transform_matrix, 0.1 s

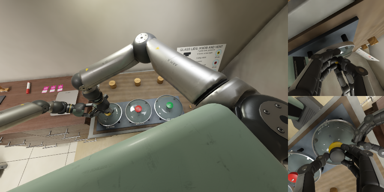R 443 110 117, 1 0 -100, 74 68 0, 41, tips 0 -26 144, 23 21 146, 0 32 147, -23 20 145. L 480 184 82, -21 -79 -57, 76 -50 42, 0, tips 0 12 144, 23 2 144, 0 -3 144, -23 -3 146. Base. Camera 115 -24 735, 47 -20 -86, -38 -92 0
right matrix: -0.676 0.737 0.006 0.443 0.737 0.676 0.000 0.110 -0.004 0.005 -1.000 0.117; gripper: 0.041; thumb: 0.000 -0.026 0.144; index: 0.023 0.021 0.146; middle: 0.000 0.032 0.147; ring: -0.023 0.020 0.145
left matrix: 0.620 0.757 -0.208 0.480 0.347 -0.502 -0.792 0.184 -0.704 0.418 -0.574 0.082; gripper: 0.000; thumb: 0.000 0.012 0.144; index: 0.023 0.002 0.144; middle: 0.000 -0.003 0.144; ring: -0.023 -0.003 0.146
base: 0.000 0.000 0.000

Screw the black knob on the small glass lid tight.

right matrix: -0.937 0.349 0.004 0.444 0.349 0.937 0.002 0.110 -0.003 0.003 -1.000 0.117; gripper: 0.054; thumb: 0.000 -0.035 0.144; index: 0.023 0.034 0.146; middle: 0.000 0.038 0.147; ring: -0.023 0.031 0.146
left matrix: 0.615 0.759 -0.213 0.478 0.350 -0.505 -0.789 0.183 -0.707 0.411 -0.576 0.078; thumb: 0.000 0.010 0.143; index: 0.023 -0.002 0.146; middle: 0.000 -0.006 0.147; ring: -0.023 -0.002 0.146
